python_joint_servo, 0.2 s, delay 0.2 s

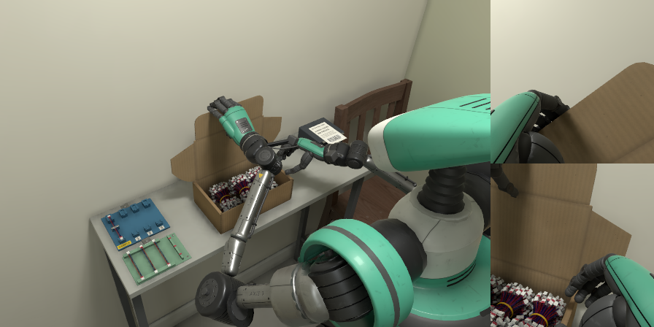R joints 21 30 -25 124 21 -50 47, 533 -55 931, 36 53 -77, 90 1 43, 34, tips 16 23 124, 21 71 125, 4 72 125, -13 72 122, -27 74 109. L joints 48 28 -42 116 -26 -60 59, 632 92 1091, 86 1 -51, -51 -1 -86, 66, tips 15 -6 124, 21 -88 125, 4 -88 125, -12 -88 122, -27 -91 109. Torso joints 226. Base. Camera -170 584 1731, 62 -44 -65, -56 -83 2
right.servo_j([0.362, 0.526, -0.430, 2.166, 0.362, -0.877, 0.812])
right.gripper.move(0.034)
right.move_thumb(0.016, 0.023, 0.124)
right.move_index(0.021, 0.071, 0.125)
right.move_middle(0.004, 0.072, 0.125)
right.move_ring(-0.013, 0.072, 0.122)
right.move_little(-0.027, 0.074, 0.109)
left.servo_j([0.835, 0.494, -0.734, 2.022, -0.449, -1.048, 1.029])
left.gripper.move(0.066)
left.move_thumb(0.015, -0.006, 0.124)
left.move_index(0.021, -0.088, 0.125)
left.move_middle(0.004, -0.088, 0.125)
left.move_ring(-0.012, -0.088, 0.122)
left.move_little(-0.027, -0.091, 0.109)
torso.move(0.226)
base.move(0.000, 0.000, 0.000)

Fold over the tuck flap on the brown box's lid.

right.servo_j([0.364, 0.523, -0.433, 2.160, 0.359, -0.875, 0.810])
right.gripper.move(0.035)
right.move_thumb(0.014, 0.022, 0.124)
left.servo_j([0.641, 0.509, -0.767, 1.970, -1.171, -0.858, 1.526])
left.gripper.move(0.070)
left.move_thumb(0.015, -0.004, 0.124)
left.move_index(0.021, -0.090, 0.125)
left.move_middle(0.004, -0.090, 0.125)
left.move_ring(-0.012, -0.090, 0.122)
left.move_little(-0.029, -0.092, 0.108)
torso.move(0.225)
